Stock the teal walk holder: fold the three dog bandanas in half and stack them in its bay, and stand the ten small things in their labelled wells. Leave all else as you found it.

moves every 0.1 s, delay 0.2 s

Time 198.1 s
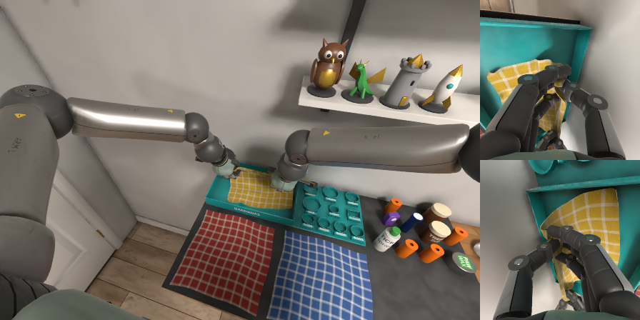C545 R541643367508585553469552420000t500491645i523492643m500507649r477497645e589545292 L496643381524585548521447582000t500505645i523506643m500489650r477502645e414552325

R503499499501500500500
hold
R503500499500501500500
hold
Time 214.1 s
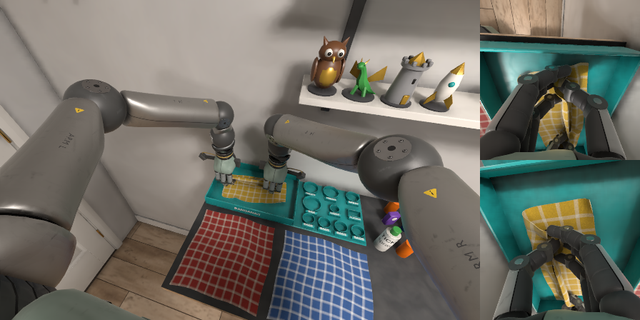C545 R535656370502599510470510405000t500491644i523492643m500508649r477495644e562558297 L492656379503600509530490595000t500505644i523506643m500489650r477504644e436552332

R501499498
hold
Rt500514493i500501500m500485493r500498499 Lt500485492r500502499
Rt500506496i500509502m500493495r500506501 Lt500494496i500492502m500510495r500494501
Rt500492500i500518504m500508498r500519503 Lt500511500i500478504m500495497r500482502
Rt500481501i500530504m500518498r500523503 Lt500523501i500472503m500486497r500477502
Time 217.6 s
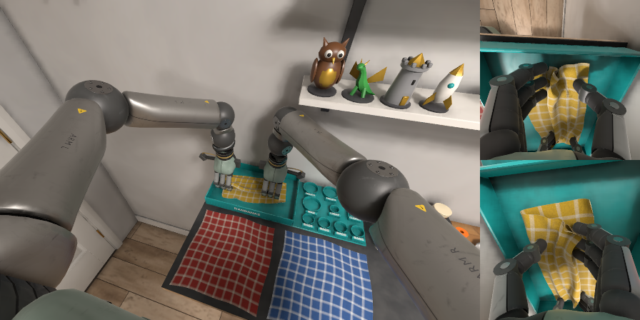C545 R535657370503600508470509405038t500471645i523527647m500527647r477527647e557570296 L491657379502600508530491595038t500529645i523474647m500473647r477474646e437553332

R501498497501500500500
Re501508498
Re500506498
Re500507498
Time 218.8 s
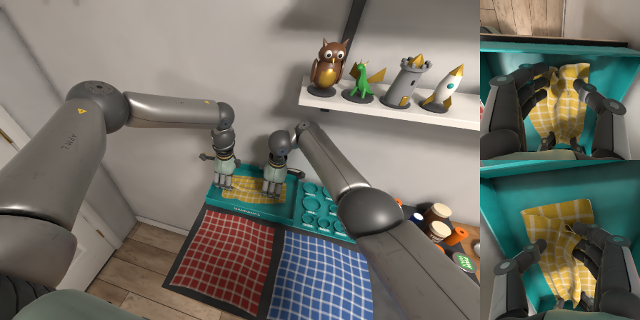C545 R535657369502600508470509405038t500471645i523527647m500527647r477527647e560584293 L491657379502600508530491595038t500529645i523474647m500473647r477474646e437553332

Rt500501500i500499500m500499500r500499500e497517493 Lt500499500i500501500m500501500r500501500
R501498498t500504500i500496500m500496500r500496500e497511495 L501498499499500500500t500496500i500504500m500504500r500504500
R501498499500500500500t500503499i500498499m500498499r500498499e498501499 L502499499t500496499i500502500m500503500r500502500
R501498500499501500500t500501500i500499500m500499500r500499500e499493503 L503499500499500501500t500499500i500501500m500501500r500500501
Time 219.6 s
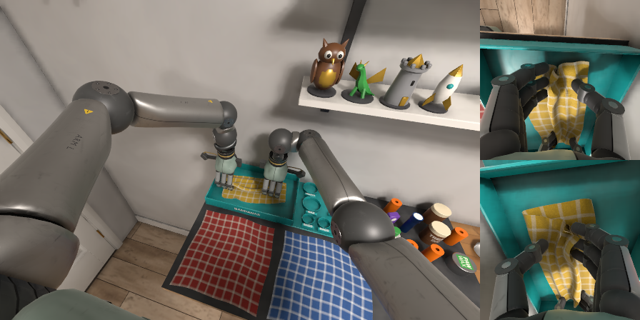C545 R536657370502600506470506405032t500474645i523524647m500524647r477524647e559590291 L492657379502600505530495595032t500526645i523476647m500476647r477475647e439553332

R502499502498500501500 L503498501497500501500
R501499502498500501500 L503499501498500501500
R501500501498500501500 L503501501498500501500
R501501501498500501500e497496501 L502502501498500501500
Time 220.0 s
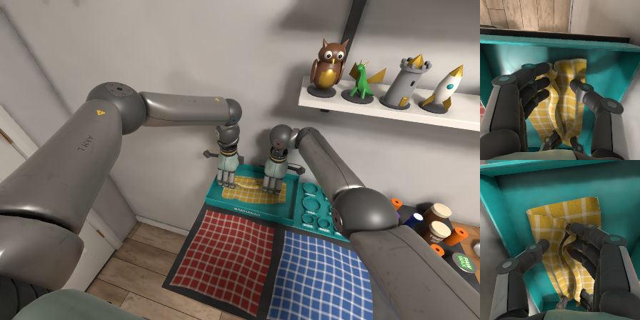C545 R536658372500600501469501405029t500475644i523523646m500523647r477523647e558583293 L494657380500600500531500595029t500524645i523477646m500477647r477477647e445554333

R502502500e497501500 L501502501498500501500
R502502499499500500500e498503499 L501501500
R501501498e497501500 L501500500499500500500
R500500497e498501500 L501500499
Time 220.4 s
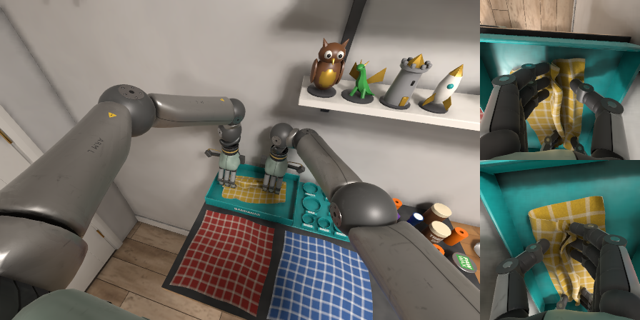C545 R536659374499600498469497405029t500476644i523523646m500522647r477523647e557581294 L495658381499600497531503595029t500524645i523477647m500477647r477477647e449555333

R501499497500500500500e498501500
hold
Rt500500501
hold
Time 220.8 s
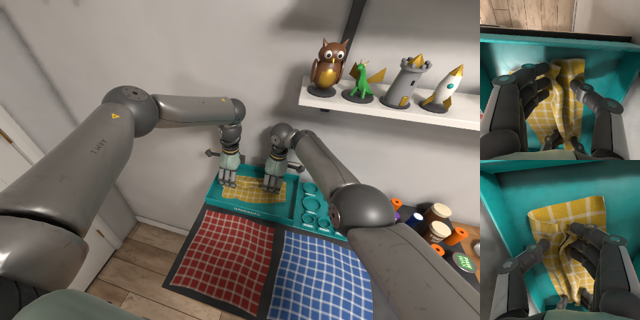C545 R536659374499600497470497405029t500476644i523523646m500522647r477523647e556582293 L495659382499600496531504595029t500524645i523477647m500477647r477477647e450556333

hold
hold
R500498495
Rt500499500
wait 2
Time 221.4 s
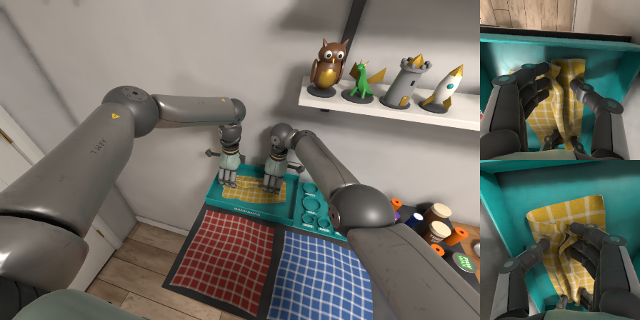C545 R536659374499600497469497405029t500476645i523523646m500522647r477523647e556582293 L495659382499600496531504595029t500524645i523477647m500477647r477477647e450556333

L500499498
L500500498
L500501498
L500502498
L500502498
Rt500501500 L500503498
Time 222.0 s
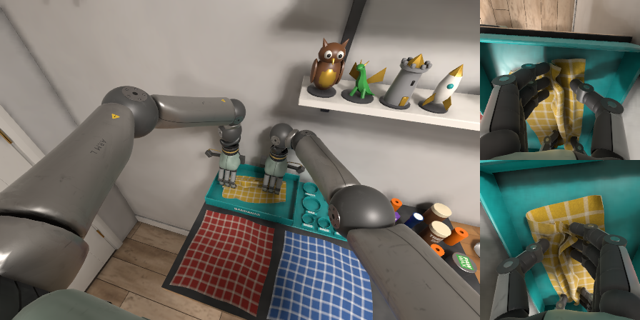C545 R536659374499600497470497405029t500475645i523523646m500522647r477523647e556582293 L495659382499600496531504595029t500524645i523477647m500477647r477477647e450556333

hold
L500502498t500501501i500501500
hold
Lt500502501
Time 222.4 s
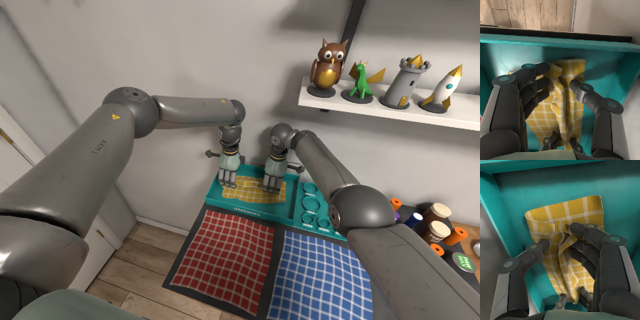C545 R536659374499600497469497405029t500476645i523523646m500522647r477523647e556582294 L495659382500600497531503595029t500523644i523477646m500477647r477477647e450556333

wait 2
Lt500503501
L500502497500500501500
hold
L500502498501500500500m500501499
L500501498t500503501
hold
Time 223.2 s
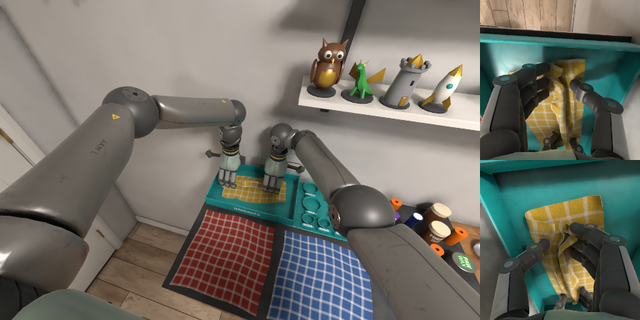C545 R536659374499600497470497405029t500476645i523523646m500522647r477523647e556582294 L495659382499600498531503595029t500524645i523477646m500477647r477477647e450556333

L500502498500500500500
Lt500504501m500499500
Lt500504502m500499501
L500502498500500500500
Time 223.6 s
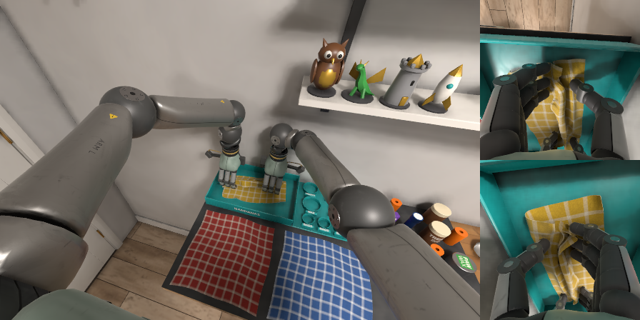C545 R536659374499600497470497405029t500476645i523523646m500522647r477523647e556582294 L495659382499600499531501595028t500524645i523478646m500478646r477477647e449556333

Lr500500499
hold
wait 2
L500502498500500500500
L500502498501500499500
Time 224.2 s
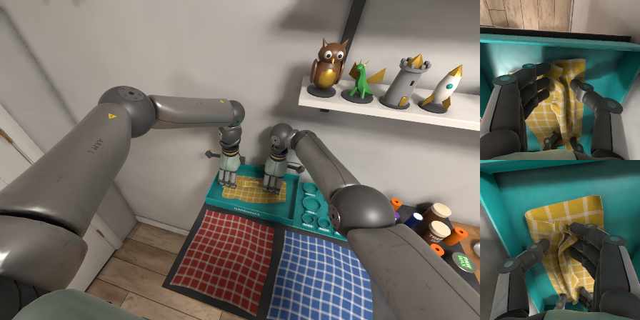C545 R536659374499600497469497405029t500476645i523523646m500522647r477523647e556582294 L495659382500600499531501595029t500524645i523478646m500477647r477477646e449556334

Lt500503500
L500501498501500500500
L500502498502500500500
hold
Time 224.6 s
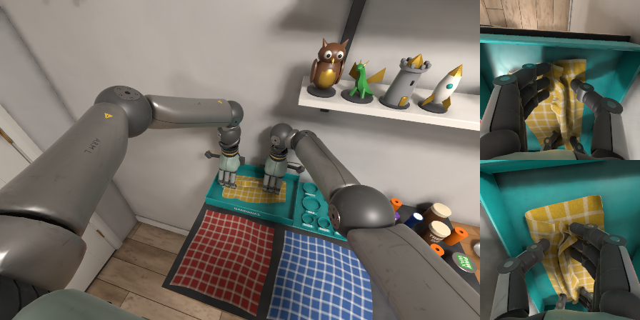C545 R536659374499600497469497405029t500476645i523523646m500522647r477523647e556582294 L495659382501600500531499595030t500525646i523478646m500477647r477477646e447556333

Lt500499499i500499500
Lt500498499
hold
Lt500498499i500501500
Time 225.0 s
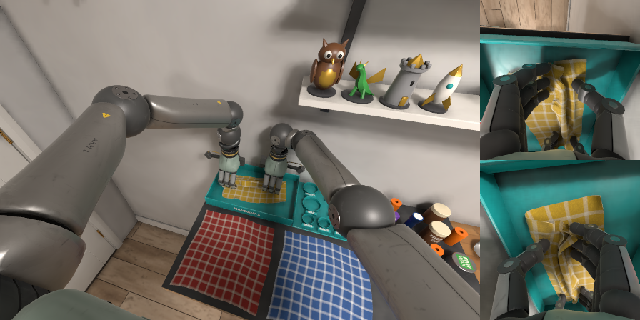C545 R536659374499600497470497405029t500476645i523523646m500522647r477523647e556582294 L495659382501600502531498595031t500527645i523478646m500478646r477477646e446556333

Lt500494499i500503500m500502500r500502500
Lt500489497i500505499m500505499r500505499
Lt500489497i500506499m500506499
Lt500493498r500504499
Lt500498500i500502500m500502500r500502500
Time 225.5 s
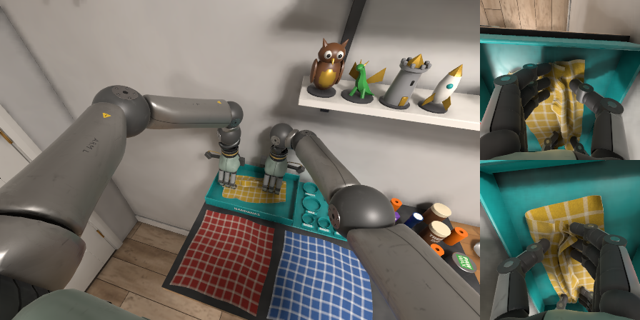C545 R536659374499600497470497405029t500476645i523523646m500522647r477523647e556582294 L495659382501600502531498595027t500523644i523479646m500478646r477478646e446556333

Lt500501501
Lt500502502m500500501r500500501
Lt500503502i500499501
Lr500499501
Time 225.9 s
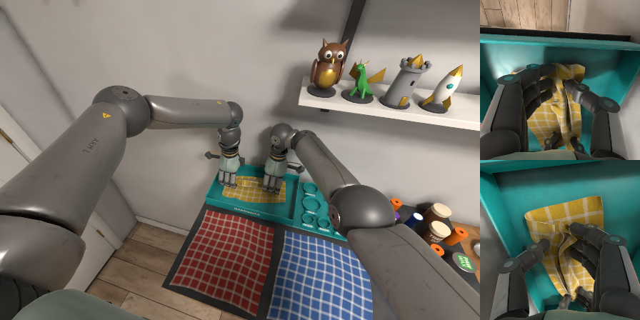C545 R536659374499600497470497405029t500476645i523523646m500522647r477523647e556582294 L495660382501600502531498595016t500516643i523483645m500483645r477482645e446556333

hold
hold
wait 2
L500503499499500500500t500501500
Lm500500501
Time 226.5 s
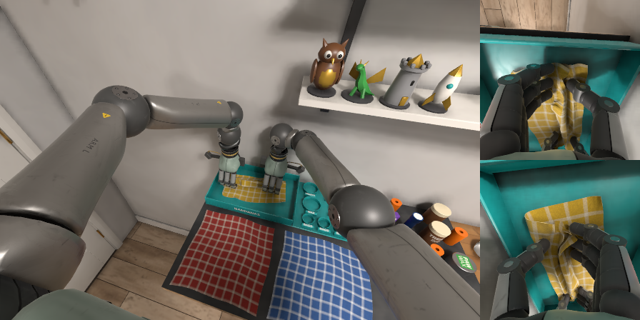C545 R536659374499600497469497405029t500476645i523523646m500522647r477523647e556582294 L495660382501600502531498595018t500519644i523483646m500483646r477482646e446556333

hold
hold
L500504498
hold
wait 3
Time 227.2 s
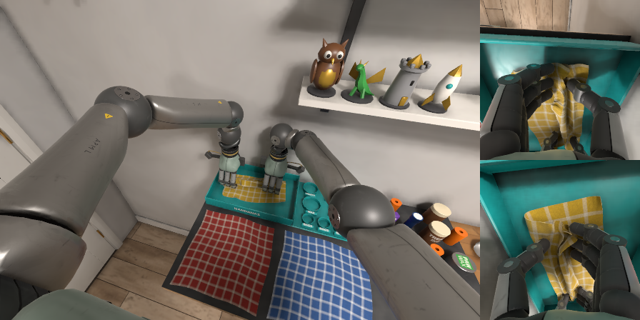C545 R536659374499600497469497405029t500476645i523523646m500522647r477523647e556582294 L495660382501600501531499595019t500520644i523483646m500483646r477482646e447556334

L500503499499500501500
hold
hold
L500503498500500500500
hold
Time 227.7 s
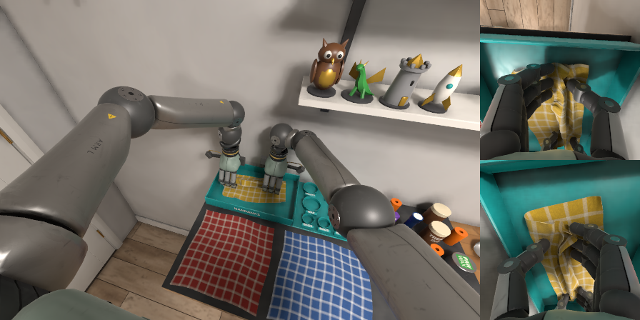C545 R536659374499600497470497405029t500476645i523523646m500522647r477523647e556582294 L495660382500600500531500595018t500519644i523483646m500483646r477482646e448556333

hold
hold
hold
L500503498499500500500
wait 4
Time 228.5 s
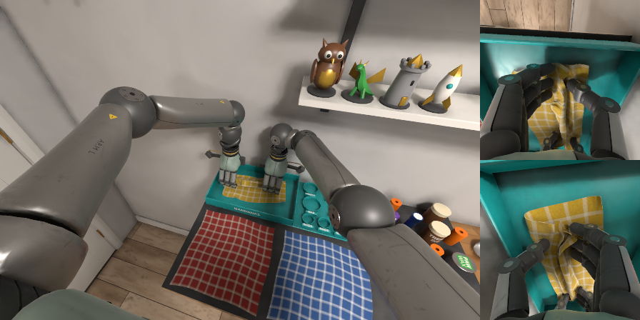C545 R536659374499600497470497405029t500476645i523523646m500522647r477523647e556582294 L495660382500600499531501595018t500519644i523483646m500483646r477482646e449556333

Li500494500m500494500r500494500
Li500493501m500492501r500493501
Li500493501r500493501
L499503498i500492501m500491502r500492501
Li500492501m500491502r500492501
Li500492501r500492501
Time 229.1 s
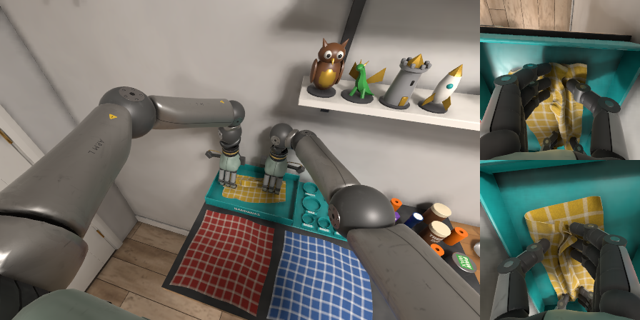C545 R536659374499600497470497405029t500476645i523523646m500522647r477523647e556582294 L495660382500600499531501595022t500519644i523479646m500479646r477478646e449556333

Li500492501m500491501r500492501
Li500492501m500491501r500492501
Li500492500r500492500
Li500492500m500491501r500492500
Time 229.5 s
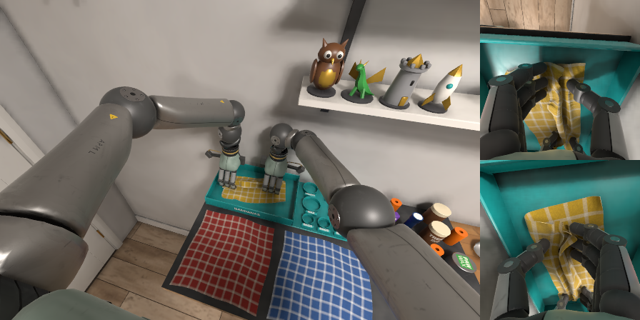C545 R536659374499600497470497405029t500476645i523523646m500522647r477523647e556582294 L495660382500600498531501595027t500519644i523472647m500474646r477472647e449556333

Li500492500m500491501r500492500
Li500492500m500491501r500492500
Lm500491501r500493500
Lm500491500
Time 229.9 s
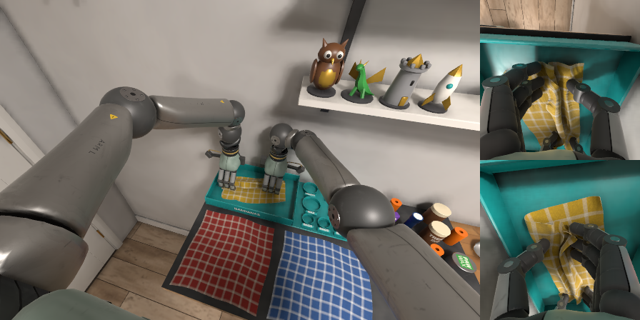C545 R536659374499600497470497405029t500476645i523523646m500522647r477523647e556582294 L495660382500600498531502595032t500519644i523464646m500469646r477465647e449556333

hold
hold
hold
hold
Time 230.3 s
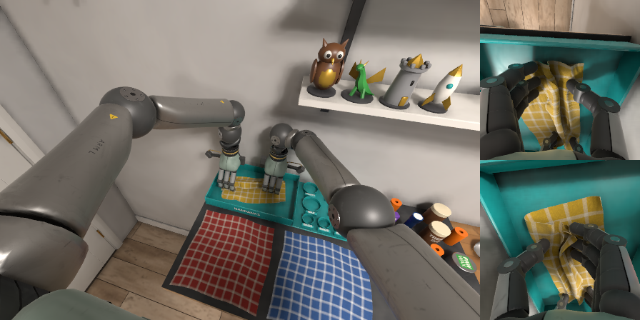C545 R536659374499600497470497405029t500476645i523523646m500522647r477523647e556582294 L495660382500600499531501595037t500519644i523460646m500464646r477460647e449556333

hold
hold
L500503497499500501500
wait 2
L499503497499500500500
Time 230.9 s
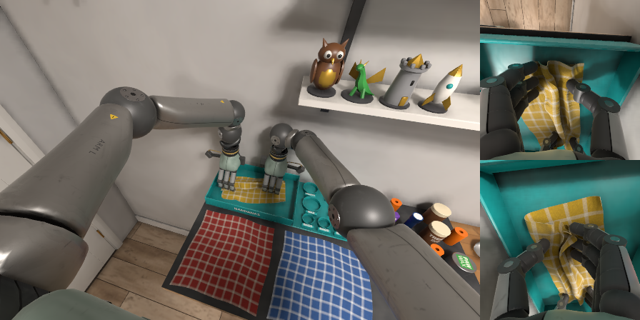C545 R536659374499600497470497405029t500476645i523523646m500522647r477523647e556582294 L495660382499600498531502595040t500519644i523460646m500461646r477460647e450557333

hold
hold
Li500491500m500493500r500492500
Li500490500m500490500r500490500
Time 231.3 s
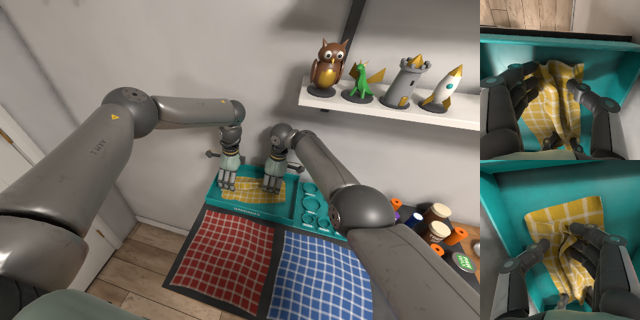C545 R536659374499600497470497405029t500476645i523523646m500522647r477523647e556582294 L495660382500600498531502595041t500519644i523460646m500460646r477459647e450557333

Li500490500m500490500r500490500
Li500492500m500492500r500492500
Li500494500m500494500r500494500
Li500495500m500495500
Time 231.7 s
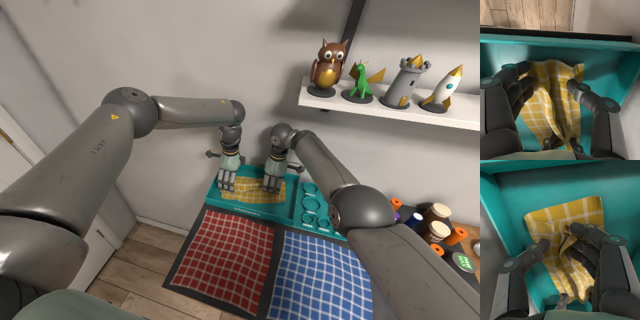C545 R536659374499600497470497405029t500476645i523523646m500522647r477523647e556582294 L495660382500600498531502595050t500519644i523450647m500451646r477450647e450557333

Lm500496500r500497500
Lm500497500
hold
hold
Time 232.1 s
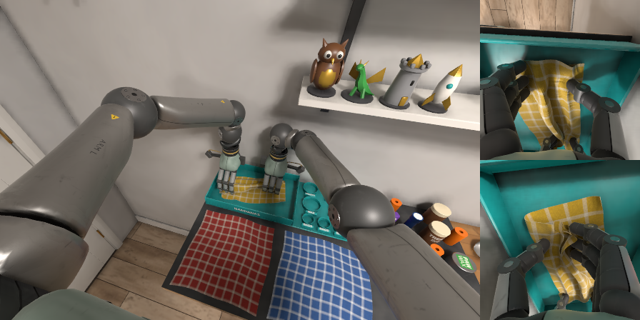C545 R536659374499600497470497405029t500476645i523523646m500522647r477523647e556582294 L495660382500600498531502595056t500519644i523445647m500445646r477444647e450557333

Li500499501m500500501r500499501
Lm500499501r500498501
Li500499501
Li500497500m500498500r500497500
Li500497500m500497500r500497500
Li500497500r500496500
Li500497500
Li500497500m500498500r500497500
Li500497500r500497500
Li500497500m500498501r500497500
Li500497500r500497500
Li500497500m500498500r500497500
Li500497500m500496500r500497500
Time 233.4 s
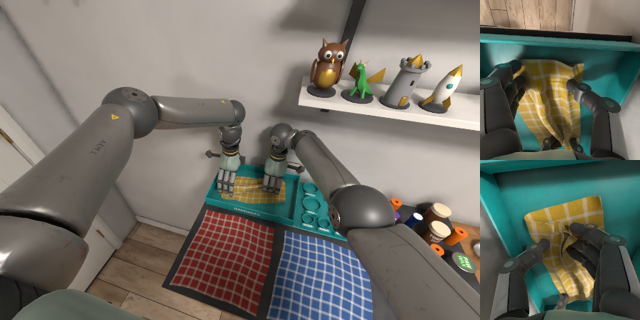C545 R536659374499600497470497405029t500476645i523523646m500522647r477523647e556582294 L495660382500600498531502595060t500519644i523436648m500441648r477435648e450557333

R501498497 Li500497500r500496500
R501494497501500500500 L500499497i500497500r500496499
R500488497503500499500 L500495497i500497500m500496500r500496499
R500485496506501499500 L500490498500499501500i500497500r500496499
R502485495508501500500 L500486498i500496499m500496500
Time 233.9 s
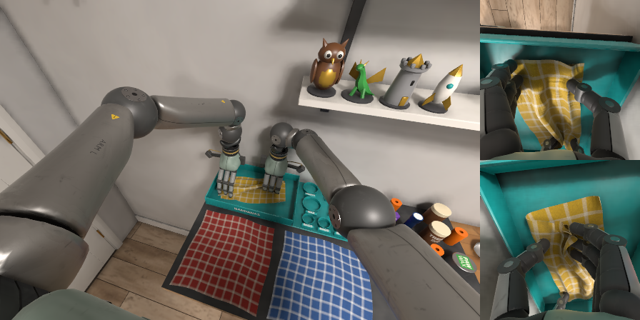C545 R536658374499600498469498405029t500476645i523523646m500522647r477523647e556582293 L495659382499600497531503595064t500519644i523432647m500437648r477430647e450556333

R502490495506501500500 L501490497i500496499m500496499r500497499
Li500496498m500496499r500497499
L500499499i500496499m500496499
hold
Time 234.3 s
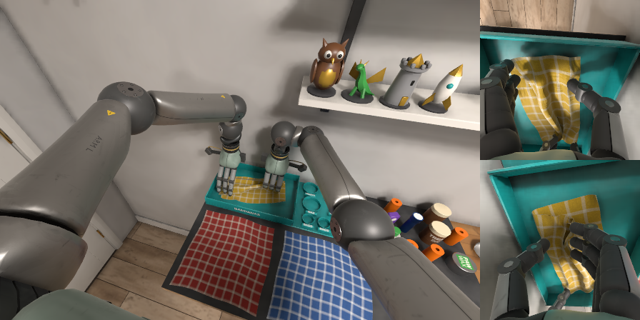C545 R536653374501600508468507406029t500476645i523523646m500522647r477523647e558589291 L495656381499600497530503595070t500520644i523427647m500432647r477426646e449554333

Lm500498500
Lm500498500
R502497497503501501500t500497500i500503500m500503500r500503500 L501496498t500507501i500506501m500503500r500506501
R505494497509502502500t500493500i500507500m500507500r500507500 L501493498500499500500i500509501m500508500r500509501
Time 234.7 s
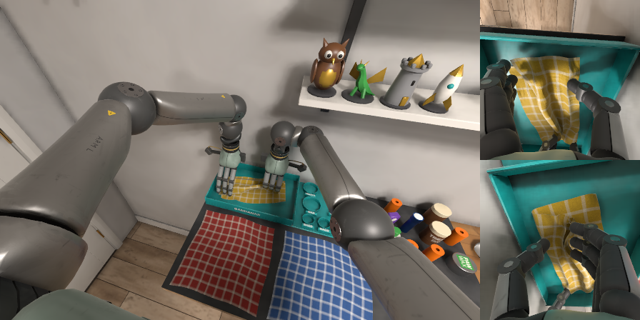C545 R536653374501600507468507405029t500476645i523523646m500522647r477523647e558589291 L495656382499600497530503595073t500520644i523424646m500429647r477424646e450554333

R508493497512502502500t500490500i500510500m500510500r500510500 L501491498500498500500i500511501m500511500r500511501
R509494497513502503500 L501492498i500511500m500511500r500511500
R510494497513503503500e509535479 L501494498500498500500t500520500i500511500m500510500r500511500
R511493496513503502500e510533477 L501496498500496500500i500510500m500511500r500511500
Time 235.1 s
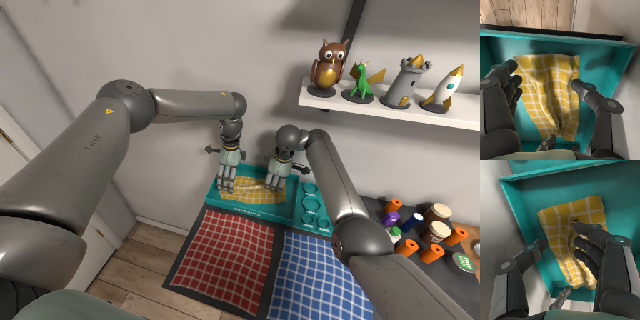C545 R538651374498598521465519408042t500469645i523530647m500530647r477530647e560598287 L495653381499600497529503596070t500526645i523434647m500438647r477434647e449553333

R513491495513503501500e515529478 L502496498501495500500t500515500i500510500m500511500r500511500
R515489494513503501500 L504496498501494500500t500506499i500511500m500511500r500511500
R518489493513504501500 L505497498500494501500t500500499i500511499m500511499r500511499
R521489493514504501500 L506498499500493501500t500497500i500511500m500511500r500511500
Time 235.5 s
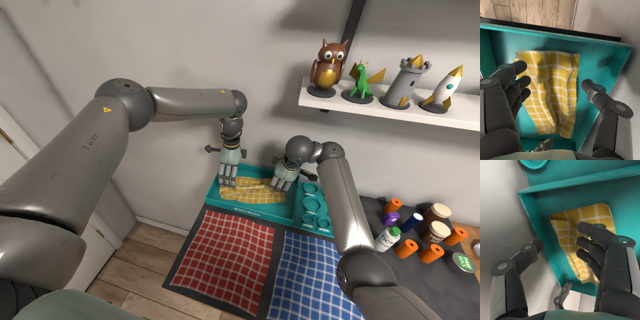C545 R542648374497593538461534414049t500466645i523533647m500533647r477533647e564613277 L496652381499600497524503597075t500542646i523445647m500449647r477446647e449552333

R522488491513503501500 L507499498500493500500t500497500i500511500m500511500r500511500
R523487489512503499500 L509499497500493500500t500496500i500511500m500511500r500512500
R523486487511503498500 L510498497501492500500t500494500i500512500m500512500r500512500
R525485485511503498500 L512498497501492500500t500491500i500512500m500506500r500512500
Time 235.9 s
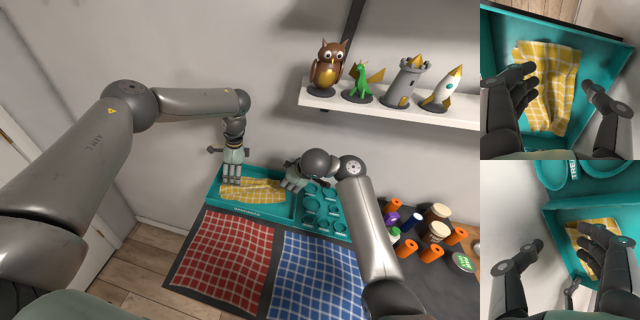C545 R552643371499582557456551426049t500466645i523533647m500533647r477533647e576622267 L498651381499600497512503599061t500541645i523460647m500463647r477461647e451553333

R526484483511503497500 L513499497500492500500t500489500i500505500m500505500r500505500
R526485481511502497500 L515499497500491500500t500493500i500505500m500504500r500505500
R526487480510502497500 L513499497501492500500t500494500i500504500
R523489479509502497500 L511500496501493500500t500497499i500502500m500501500r500502500
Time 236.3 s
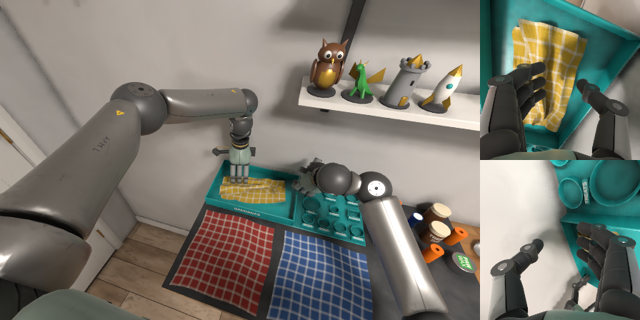C545 R562637366504573569455563436049t500466645i523533647m500533647r477533647e591625256 L503651381499600497502503600045t500534645i523471647m500471647r477472647e455554333

R520490479507501496500 L508500497500494500500t500492498i500504499m500504499r500504499
R518492478504500495500e522496477 L506499498500496500500t500498500i500501500m500501500r500501500
R517492476502499495500e514499479 L506499498500497500500t500493498i500504499m500504499r500503499
R516492473501499495500e513499478 L505500498500497500500t500501500i500500501m500499500r500499500
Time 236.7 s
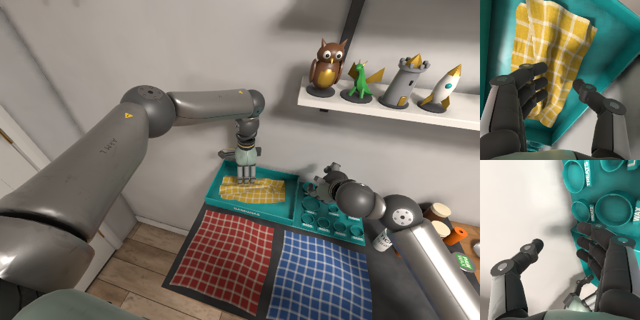C545 R573632356510562578458574447049t500466645i523533647m500533647r477533647e609623243 L508651380499600498490502599034t500527644i523474646m500475646r477475646e459556333

R514493471501499495500e513498477 L504500498500498500500i500499500e510498499
R512495469501500494500e514497476 L504500498500498500500i500499500e509496499
R510495469501500494500 L503500499501498500500
R508496471501499495500 L501501499501498500500t500501501
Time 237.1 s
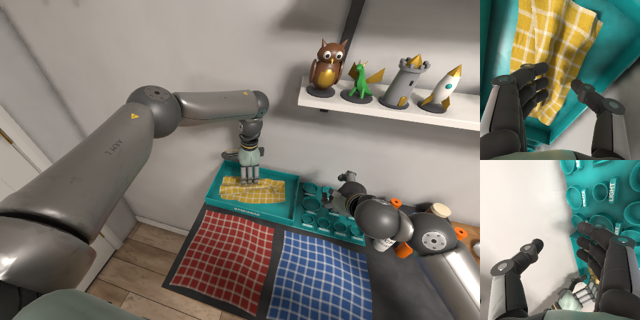C545 R580629344514559579465578448049t500466645i523533647m500533647r477533647e615622232 L511652380499600497486503599033t500526644i523475647m500475646r477475646e462555333

R505498476501499497500 L501501499500498500500
R503498482501500498500
R502499489500500498500 L499500499500499500500
R500499495
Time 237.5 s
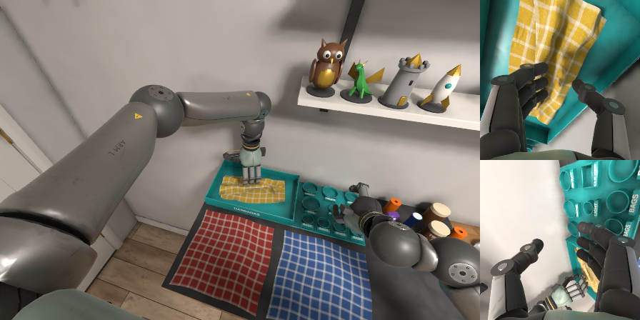C545 R583628333517557580470581449049t500466645i523533647m500533647r477533647e622619221 L512652380499600498483502598035t500527645i523475646m500475646r477475646e463555333

hold
L499499499
hold
hold
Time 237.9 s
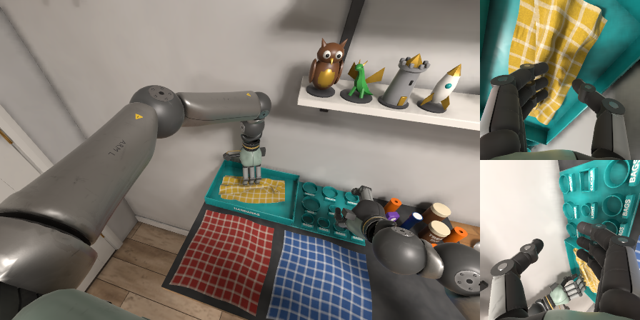C545 R584628331517557580471581449049t500466645i523533647m500533647r477533647e623618219 L512652380499600498482502598035t500527645i523475646m500475646r477475646e464555332

hold
R499500501 L498499498
R499500502
hold
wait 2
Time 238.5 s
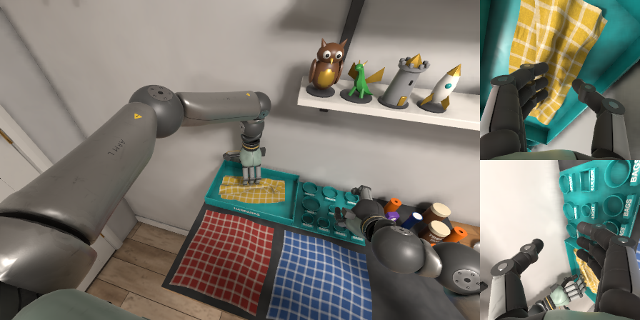C545 R584628332518557580471581449049t500466645i523533647m500533647r477533647e624617219 L512652380499600498482502598035t500527645i523475646m500475646r477475646e463555333

L501499498500502500500
L504498498500504499500
L507498498500505499500
L510498497500507500500
L513498496500509500500
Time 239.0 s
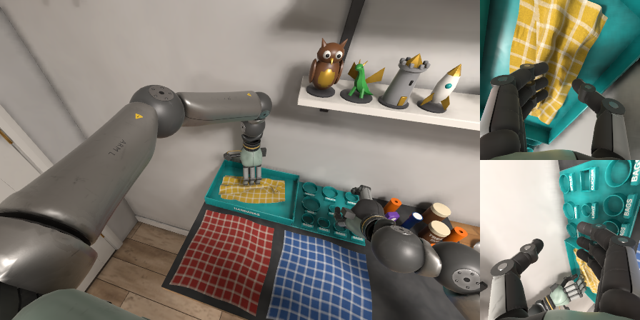C545 R584628332517557580471581449049t500466645i523533647m500533647r477533647e624617219 L512652380499600498484502599035t500527645i523475646m500475646r477475646e464555332

R499499499 L515497496501510499500
L516498495501511499500
L516499495500510500500
L518500494500510500500
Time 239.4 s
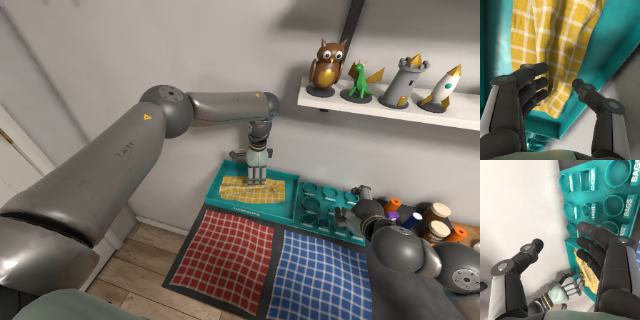C545 R584628332517557580471581449049t500466645i523533647m500533647r477533647e623617219 L519651379500600498498502600035t500527645i523475646m500475646r477475646e468554331

L518500493500510499500
L517501494499510500500
L514501495499508500500
L511501495500506499500
